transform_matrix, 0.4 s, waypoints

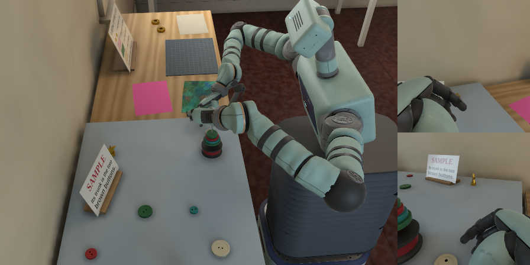R 475 -56 34, -5 72 -69, 100 7 0, 30, tips 13 10 105, 13 69 106, 5 36 62. L 517 151 246, -2 -76 -65, -100 2 0, 33, tips 13 -8 105, 12 -70 105, 5 -37 62. Base. Camera 579 1052 994, -4 -74 -67, -100 7 -1
right matrix: -0.048 0.998 -0.048 0.475 0.689 0.068 0.721 -0.056 0.723 0.001 -0.691 0.034; gripper: 0.030; thumb: 0.013 0.010 0.105; index: 0.013 0.069 0.106; middle: 0.005 0.036 0.062
left matrix: -0.016 -1.000 -0.018 0.517 -0.652 0.024 -0.757 0.151 0.758 -0.001 -0.653 0.246; gripper: 0.033; thumb: 0.013 -0.008 0.105; index: 0.012 -0.070 0.105; middle: 0.005 -0.037 0.062
base: 0.000 0.000 0.000

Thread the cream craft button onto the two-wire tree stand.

right matrix: -0.047 0.998 -0.049 0.475 0.690 0.068 0.721 -0.056 0.723 0.000 -0.691 0.034; index: 0.012 0.068 0.106
left matrix: 0.132 -0.980 0.150 0.530 -0.653 -0.200 -0.731 0.204 0.746 -0.002 -0.666 0.259
